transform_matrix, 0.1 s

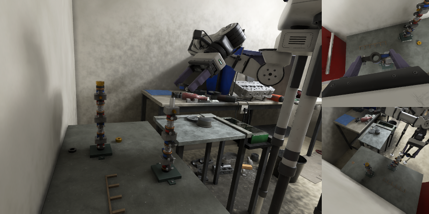R 493 447 1105, 45 54 -71, 77 -64 0, 79. Base. Camera 316 969 1167, 42 -87 -25, -89 -45 8
matrix: 0.456 0.767 0.452 0.493 0.545 -0.642 0.540 0.447 0.704 0.000 -0.710 1.105; gripper: 0.079
base: 0.000 0.000 0.000

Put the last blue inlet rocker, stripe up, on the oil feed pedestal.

matrix: 0.446 0.773 0.451 0.528 0.545 -0.634 0.549 0.431 0.710 0.001 -0.704 1.099; gripper: 0.070
